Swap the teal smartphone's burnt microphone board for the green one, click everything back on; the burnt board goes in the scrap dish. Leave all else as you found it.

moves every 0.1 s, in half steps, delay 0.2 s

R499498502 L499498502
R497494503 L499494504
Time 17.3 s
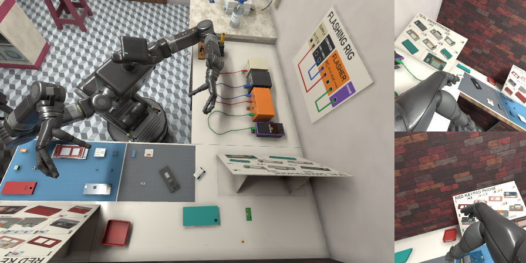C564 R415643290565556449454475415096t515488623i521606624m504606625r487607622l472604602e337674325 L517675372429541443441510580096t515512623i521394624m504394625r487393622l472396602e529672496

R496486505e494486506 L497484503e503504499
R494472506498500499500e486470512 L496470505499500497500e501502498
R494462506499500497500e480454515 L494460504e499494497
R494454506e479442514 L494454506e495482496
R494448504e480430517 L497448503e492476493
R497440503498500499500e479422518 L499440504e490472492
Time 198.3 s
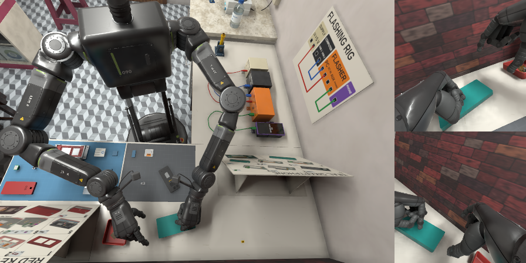C564 R471682239543585470530455416057t515498624i515595625m506544574r490541566l478539560e370649306 L499701244459586471498531595000t521456580i517453624m506457574r490459567l478462560e546634346

L508444533497496497500i499499500
L517444566493494494500i500501500e571518569
L525450589490490491500i500501500e577532587
L532454596486488490500
L532456595486488490500
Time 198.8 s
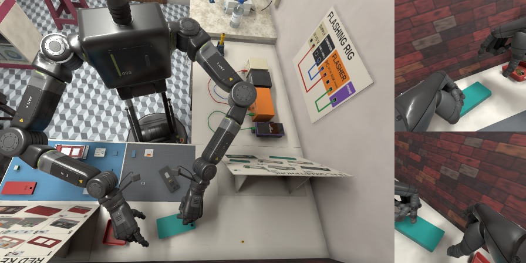C564 R471682239543585470530455416057t515498624i515595625m506544574r490541566l478539560e370649306 L501692252463587468496533594000t521456580i517452625m506457574r490459567l478462560e555634352

L526460585488490491500
L523466574490492491500
L516474562493494494500
L513482547495494497500
L506490526
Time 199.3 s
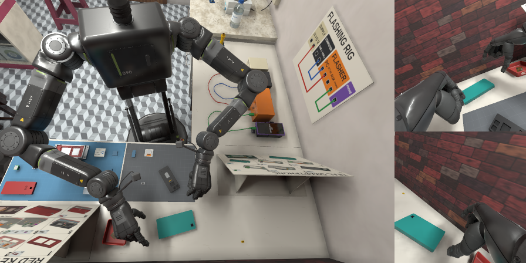C564 R471682239543585470530455416057t515498624i515595625m506544574r490541566l478539560e370649306 L510682271473585456491544590000t521456580i517452625m506457574r490459567l478462560e570640373

L501496511
hold
hold
hold
hold
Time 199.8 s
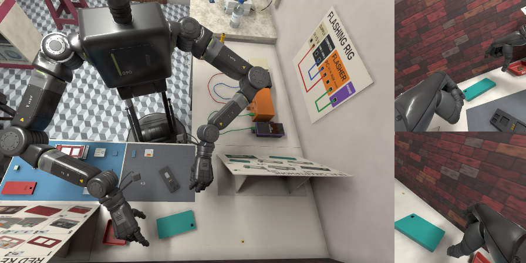C564 R471682239543585470530455416057t515498624i515595625m506544574r490541566l478539560e370649306 L511681275474585454489545589000t521456580i517452625m506457574r490459567l478462560e573640378

hold
L500498502
hold
hold
hold
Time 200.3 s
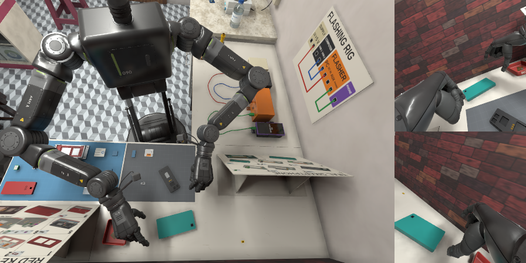C564 R471682239543585470530455416057t515498624i515595625m506544574r490541566l478539560e370649306 L511681275474585454489545589000t521456580i517452625m506457574r490459567l478462560e573640378

hold
hold
hold
hold
hold
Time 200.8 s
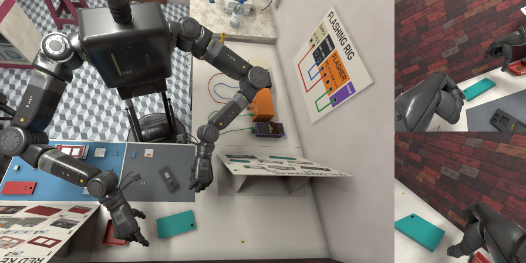C564 R471682239543585470530455416057t515498624i515595625m506544574r490541566l478539560e370649306 L511681275474585454489545589000t521456580i517452625m506457574r490459567l478462560e573640378

done
